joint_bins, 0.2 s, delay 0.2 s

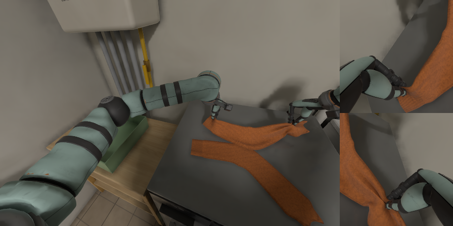R joints 93 56 -73 61 122 -66 -1, 692 -227 930, -3 -4 -100, 76 65 -5, 0, tips 12 31 105, 18 41 105, 4 41 106. L joints 90 41 -62 85 85 -88 76, 633 53 932, -4 1 -100, -97 24 4, 0, tips 11 -32 105, 19 -40 105, 4 -42 107. Torso joints 177. Base. Head 24 28. Camera 190 36 1304, 69 35 -63, 39 -92 -9

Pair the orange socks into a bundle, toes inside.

137 122 130 115 130 120 132 0 128 128 128 128 128 128 128 128 128 137 125 132 112 133 125 120 0 128 128 128 128 128 128 128 128 128 128 128 128 128 128 128
